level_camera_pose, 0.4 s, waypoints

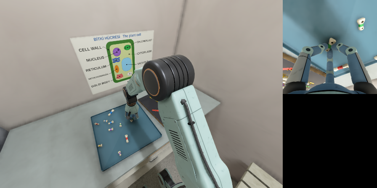R -64 608 457, 0 100 0, -77 0 64, 12, tips 0 -14 147, 11 7 146, -12 7 147. Base. Camera 646, 0 64 77, 100 0 0
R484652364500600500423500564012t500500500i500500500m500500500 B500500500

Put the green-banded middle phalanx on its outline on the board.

R489644370500600500417500556001t500506497i501499500m503495498
